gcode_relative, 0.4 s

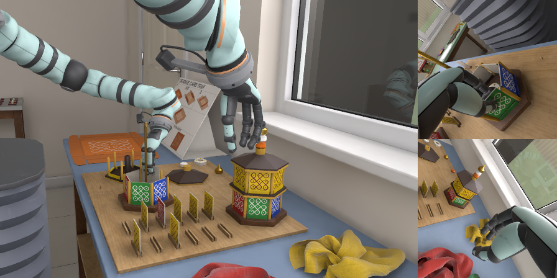R 452 -290 270, 0 0 -100, 90 43 0, 23, tips 13 21 105, 18 57 105, 3 57 105. L 438 158 78, 0 -2 -100, 57 82 -1, 0, tips 13 -34 104, 18 -44 105, 4 -43 105. Base. Camera 172 -770 415, 41 88 -25, 91 -42 3

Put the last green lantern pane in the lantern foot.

T2 G91 G1 X-0.1 Y-0.1 Z-8.4 A0.0 B0.0 C0.0 S0.3
